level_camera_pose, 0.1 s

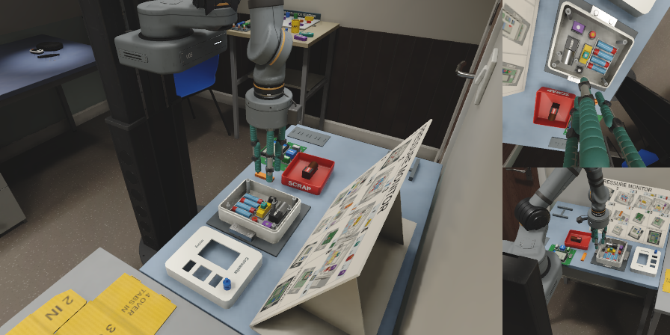R 35 502 667, 1 100 -1, -84 0 -54, 39. Base. Camera 588, -1 60 80, 100 1 0
R509626417501600499416500446039 B500500500

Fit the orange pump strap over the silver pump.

R508626423501600500425500434039
